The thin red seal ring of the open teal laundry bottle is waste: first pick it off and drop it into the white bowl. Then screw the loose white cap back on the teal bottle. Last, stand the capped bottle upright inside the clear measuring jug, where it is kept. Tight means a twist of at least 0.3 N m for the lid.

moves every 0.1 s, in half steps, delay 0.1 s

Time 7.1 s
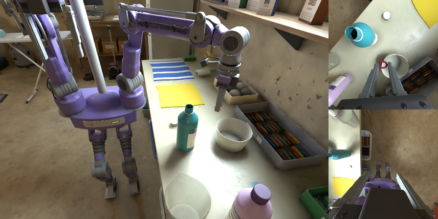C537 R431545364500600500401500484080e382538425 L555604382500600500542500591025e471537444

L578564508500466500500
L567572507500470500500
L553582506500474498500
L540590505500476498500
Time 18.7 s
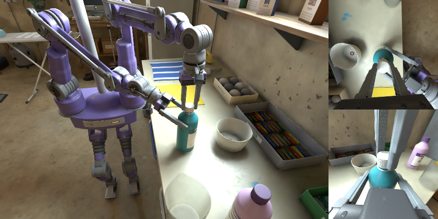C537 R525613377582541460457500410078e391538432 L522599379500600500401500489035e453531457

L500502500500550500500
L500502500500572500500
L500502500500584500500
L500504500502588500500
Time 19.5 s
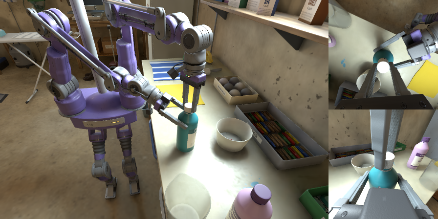C537 R525613377582541460457500410078e391538432 L522599379500600500453500588035e453531457

L500504500502590500500
L498504500500590500500
L498502500500592500500
L500502500500592500500
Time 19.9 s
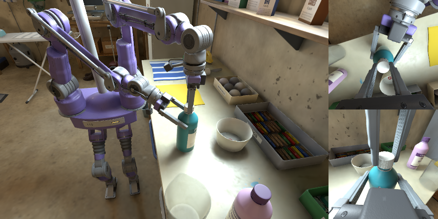C537 R525613377582540460457500410078e391538432 L522599379500600500521500598035e453531457

L500504500500590500500
L500504500500590500500
L498502500500590500500
L500502500500590500500
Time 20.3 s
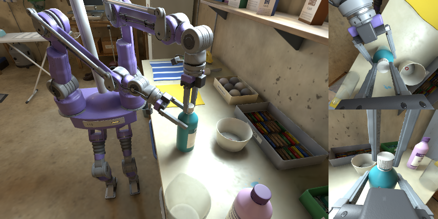C537 R525613377582541460457500410078e391538432 L522600379500600500578500562035e453531456

L500504500500590500500
L500504500500590500500
L500504502500592500500
L500502502500592500500
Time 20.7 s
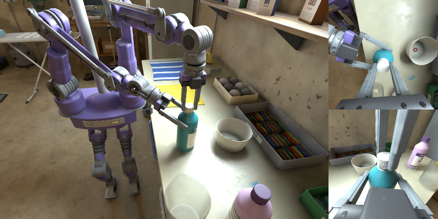C537 R525613377582541460457500410078e391538432 L522600379500600500600500497035e453531456

L500502502500590500500
L500504500500590500500
L500504500500590500500
L500502502500590500500
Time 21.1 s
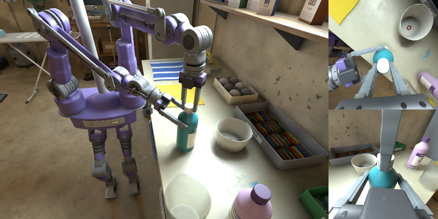C537 R525613377582541460457500410078e391538432 L522600379500600500575500434035e453531456

L500502502500584500500
L500504502500574500500
L500504500500560500500
L502504501500548500500
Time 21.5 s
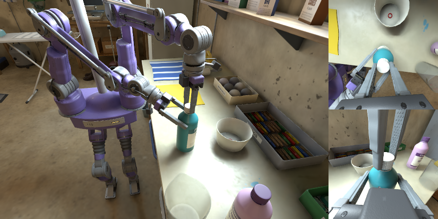C537 R525613377582541460456500410078e391538432 L522600379500600500529500404035e453531457

L502504501500536500500
L502502501500526500500
L502502501500516500500
hold
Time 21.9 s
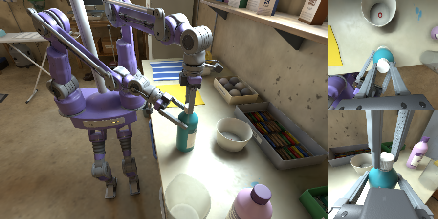C537 R525613377582541459455500410078e391538432 L522600379500600500511500401035e453531457

hold
L502502500500514500500
L502502500500526500500
L502502501500526500500
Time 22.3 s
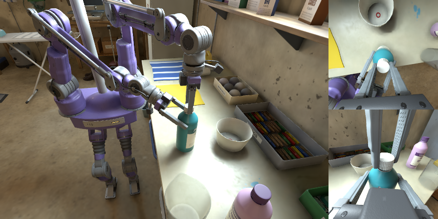C537 R525613377582541459455500411077e391538432 L522600379500600500502500400035e453531457

L502502501500522500500
L502502501500516500500
hold
hold
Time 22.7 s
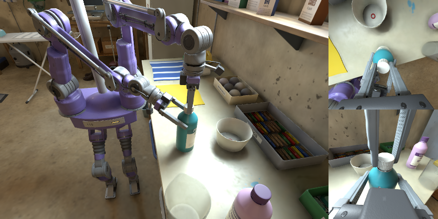C537 R525613377582541459455500411077e391538432 L522600379500600500493500400035e453531456

L500500500500500500500
hold
hold
hold
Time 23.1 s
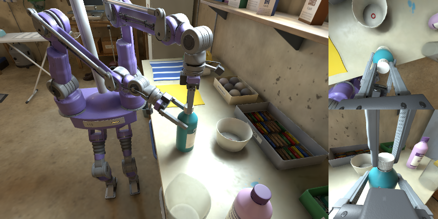C537 R525613377582541460456500410077e391538432 L522600379500600500494500400034e453531456

L500500500500502500521
hold
hold
hold
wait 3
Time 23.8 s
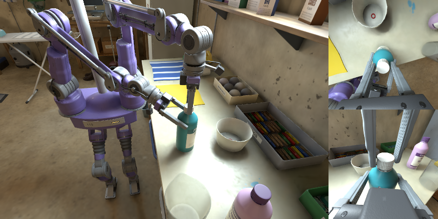C537 R525613377582541460457500410077e391538432 L522600379500600500494500400055e453531456

hold
L500498500
L500482500500504500500
L502460501
L526450513500492498500
